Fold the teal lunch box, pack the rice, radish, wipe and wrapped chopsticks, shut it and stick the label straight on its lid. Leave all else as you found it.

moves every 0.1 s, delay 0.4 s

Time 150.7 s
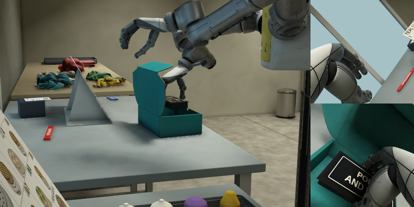C511 R512582664500600500406500465067t512510634i526592636m507593636r490594632e532519761 L477525603444583505579555472034t514474634i525424635m506424636r488424631e589473537

R500522500t500524497e505516497
R501516501t500523498i499488500m499492499e504512498
R501509501t500512499i499494500m500496499r500498500e502506498
Rt500501500i501500500m501500500r500501500
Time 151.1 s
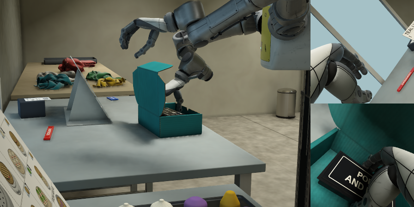C511 R510594663500600500406500465066t512510634i526593636m507593636r490594632e534525760 L477525603444583505579555472034t514474634i525424635m506424636r488424631e589473537

Rt500499500i500501500m500501500
Rr500501500
Ri500501500m500501500r500501500
Rt500499500i500501500m500501500r500502500
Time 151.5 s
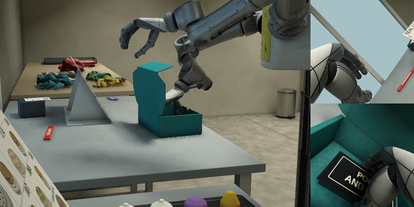C511 R510602663500600500406500465067t512510634i525593636m507593636r490594632e535530759 L477525603444583505579555472034t514474634i525424635m506424636r488424631e589473537

Rt499496500i500505500m500505500r500505500
Rt499491500i500508500m500508500r500508500
Rt498490500i500510500m500510500r499510500
hold
Ri499503500m500503500
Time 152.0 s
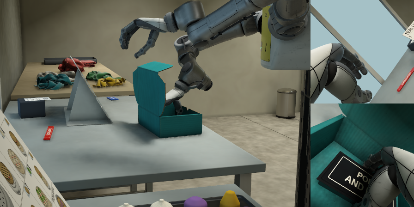C511 R510602663500600500406500465072t511507634i526595636m507595636r490596632e535530759 L477525603444583505579555472034t514474634i525424635m506424636r488424631e589473537

Ri499500500r500500499
Rr500499500
hold
hold
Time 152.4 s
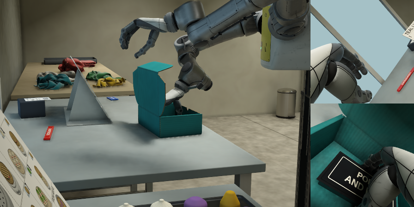C511 R510602663500600500406500465093t510496634i525606636m507606636r489606631e535530759 L477525603444583505579555472034t514474634i525424635m506424636r488424631e589473537

R502491501
R503481502
R506471503
R509465505500501500500e494479505
R510462511500502500500e495477511
R510465519500503500500t500501500m500499500e497477516
R505475532501506500500t500504501i500499500
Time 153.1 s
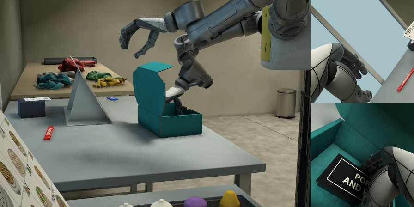C511 R510597663500600500406500465093t510496634i525605636m507606636r489606632e534527761 L477525603444583505579555472034t514474634i525424635m506424636r488424631e589473537

R499485541501509499500t500501500i500500499
R496494540500509499500t500502500i500499500
R496498534500508500500t500506501i500497501m500498500
R496500530501507500500t500499499i501500500m500500499e507496521
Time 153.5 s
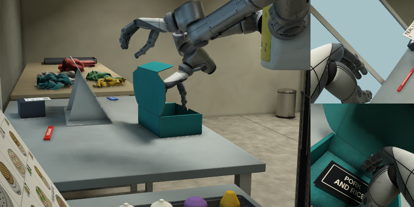C511 R514582669499600499405499468092t510497634i525605636m507605636r489606632e533518768 L477525603444583505579555472034t514474634i525424635m506424636r488424631e589473537

R496500529501507500500i500501500m500501500r500499500e507494521
R496500530500507500500i500501499m500501500
R496500530500507500500t500499500
R496500530501506500500
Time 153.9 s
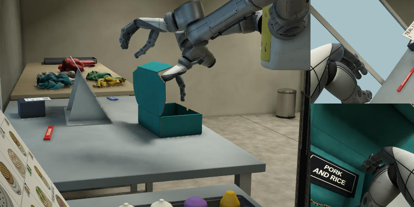C511 R512580685499600499402499480086t510501635i525603636m507604636r489606632e537517780 L477525603444583505579555471034t514474634i525424635m506424636r488424631e589473537

R495500530501506500500m500499500
R496500529500507500500e510494519
R497500529500507500500
R496500529500506500500
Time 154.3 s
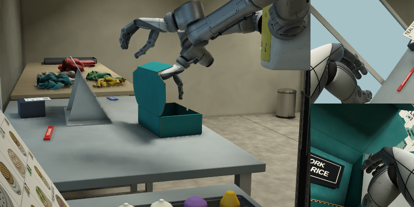C511 R510580698500600500400500491090t510498633i525604635m507605635r489605632e542516790 L477525603444583505579555472034t514474634i525424635m506424636r488424631e589473537

R496500529500506500500i500499500m500499500r500499500
R496500530500507500500
R496500530500507500500
R496500529501507500500e511494515
